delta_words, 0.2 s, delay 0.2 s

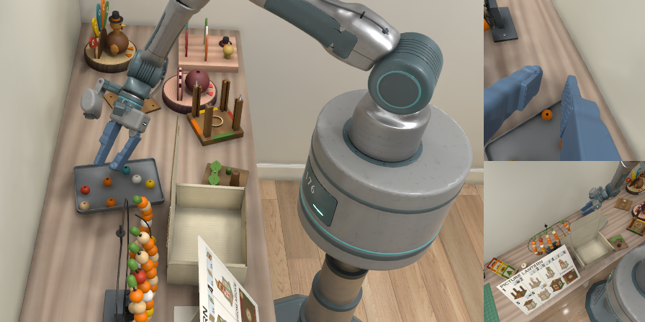R -228 1048 1030, -36 66 -66, -87 3 49, 29. Base. Camera 1218, 7 70 71, 99 -10 0

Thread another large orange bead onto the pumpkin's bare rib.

R left 17 down 79 away 68 cw 13 tipleft 4 B500500500
